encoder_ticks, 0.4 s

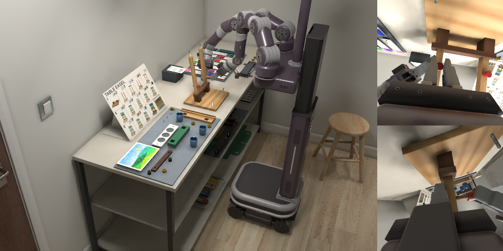R joints 4 68 29 46 -129 -63 -126, 525 -68 899, -12 71 -70, -99 -1 16, 0. L joints -46 43 40 92 51 -41 -7, 449 -55 929, 71 0 -71, 1 100 0, 17. Torso joints 825. Base. Camera -353 2124 2112, 34 -76 -56, -91 -41 0
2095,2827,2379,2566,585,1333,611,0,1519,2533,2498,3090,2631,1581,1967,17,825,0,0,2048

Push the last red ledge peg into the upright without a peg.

2096,2821,2385,2572,587,1336,607,0,1534,2546,2488,3073,2628,1592,1953,0,825,0,0,2048
